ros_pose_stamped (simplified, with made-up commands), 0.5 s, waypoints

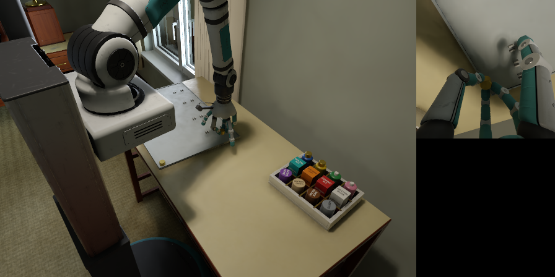R 507 98 65, 0 0 -100, 100 3 0, 18, tips 0 -17 145, 90 -29 145, 10 14 145, -10 14 145, -90 -29 145. Base. Camera -123 -594 799, 48 60 -64, 78 -62 0
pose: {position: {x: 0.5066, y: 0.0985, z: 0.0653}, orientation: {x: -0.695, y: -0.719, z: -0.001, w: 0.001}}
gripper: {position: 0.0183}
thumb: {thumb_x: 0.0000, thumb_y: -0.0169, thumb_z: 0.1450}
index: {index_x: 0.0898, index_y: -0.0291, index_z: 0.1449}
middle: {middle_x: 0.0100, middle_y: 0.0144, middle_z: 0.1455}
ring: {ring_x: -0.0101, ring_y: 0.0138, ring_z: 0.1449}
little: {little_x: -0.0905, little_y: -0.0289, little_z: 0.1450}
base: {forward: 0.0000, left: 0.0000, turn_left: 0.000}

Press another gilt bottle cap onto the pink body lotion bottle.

pose: {position: {x: 0.5415, y: -0.0417, z: 0.0908}, orientation: {x: -0.775, y: -0.632, z: 0.001, w: -0.001}}
gripper: {position: 0.0030}
thumb: {thumb_x: 0.0000, thumb_y: 0.0002, thumb_z: 0.1345}
index: {index_x: 0.0887, index_y: -0.0291, index_z: 0.1449}
middle: {middle_x: 0.0016, middle_y: -0.0007, middle_z: 0.1360}
ring: {ring_x: -0.0014, ring_y: 0.0027, ring_z: 0.1375}
little: {little_x: -0.0900, little_y: -0.0286, little_z: 0.1452}
